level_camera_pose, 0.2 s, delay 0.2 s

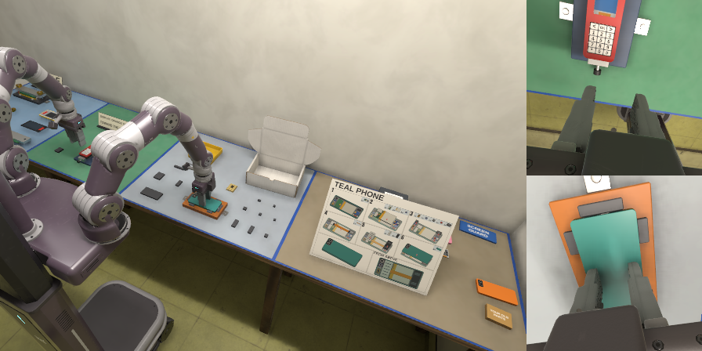R -167 969 915, 0 100 0, -39 0 -92, 30. L -736 873 1131, 0 100 0, 92 0 -40, 40. Base. Camera 1008, 5 67 74, 100 -8 0
R458742479500600500461500408030 L316718533500600500592500460040 B500500500

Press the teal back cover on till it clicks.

R458745479500600500461500408030 L316718533500600499592500460040
